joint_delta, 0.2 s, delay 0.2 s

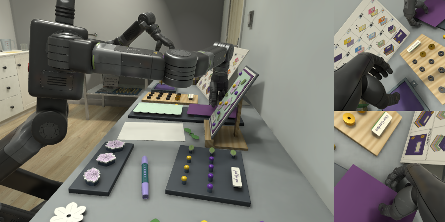R joints 92 26 -77 65 84 -85 -22, 606 -159 28, -21 -36 -91, 46 78 -42, 44, tips 15 17 124, 24 76 125, 6 76 125, -10 40 66, -21 39 60. L joints 83 49 -45 110 78 -88 17, 510 189 173, 0 0 -100, -80 60 0, 44, tips 15 -17 124, 21 -76 125, 4 -76 126, -12 -77 122, -27 -79 109. Torso joints 181. Base. Camera 86 -994 325, 33 89 -32, 94 -34 3

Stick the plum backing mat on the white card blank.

R497513499517497498504499t500500500i500500500m500500500r500500500l500500500 L500500500500500500500499t500500500r500500500l500501500 B500500500
